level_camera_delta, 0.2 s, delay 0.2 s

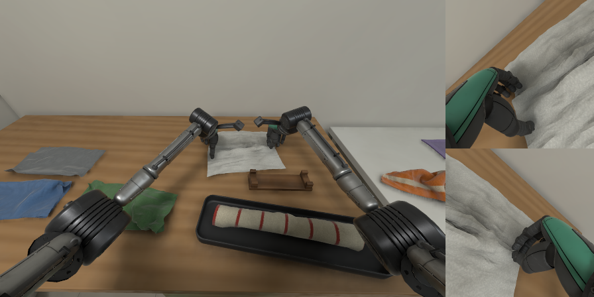R 196 462 557, 0 100 2, 0 -2 100, 0, tips 16 42 123, 22 55 125, 4 55 125, -13 50 122, -27 52 109. L -39 462 535, 0 100 1, 0 1 -100, 67, tips 15 -7 125, 21 -89 126, 4 -89 125, -13 -84 122, -28 -86 110. Base. Head 0 35. Camera 1337, 0 65 76, 100 0 0

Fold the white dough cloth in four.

R500504500499500500501t502517493i499489496m500494498r500500500l500500500 L497504489500500500501t500501500i500500500m500501500r500500500l500501500 B500500500 E500500
